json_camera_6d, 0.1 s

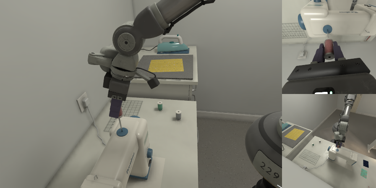R -79 48 518, -24 81 53, -6 54 -84, 30. Camera 1417, -10 -84 -53
{"arm": {"position": [-0.079, 0.048, 0.518], "rotation": [0.970, 0.232, 0.075, -0.063, 0.536, -0.842], "gripper": 0.030}}

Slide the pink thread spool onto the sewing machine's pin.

{"arm": {"position": [-0.078, 0.054, 0.521], "rotation": [0.969, 0.234, 0.074, -0.065, 0.536, -0.842], "gripper": 0.020}}
